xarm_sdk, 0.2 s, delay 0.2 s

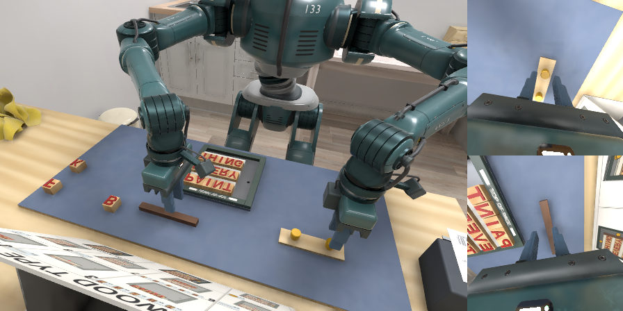R 577 -133 837, -1 -1 -100, 100 -1 -1, 28. L 558 199 843, 0 0 -100, 100 1 0, 32. Base. Camera 894 75 1248, -76 -20 -61, -29 96 5
right.set_servo_cartesian([576.9, -132.6, 836.8, -179.7, 0.8, 89.2])
right.set_gripper_position(217)
left.set_servo_cartesian([558.4, 199.1, 842.6, 179.8, 0.0, 90.4])
left.set_gripper_position(248)
base.move(0.0, 0.0, 0.0)

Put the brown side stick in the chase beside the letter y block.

right.set_servo_cartesian([584.9, -134.2, 833.7, -180.1, 0.9, 89.3])
left.set_servo_cartesian([558.2, 199.1, 842.5, 179.9, 0.0, 90.4])
base.move(-0.2, 0.2, 0.0)
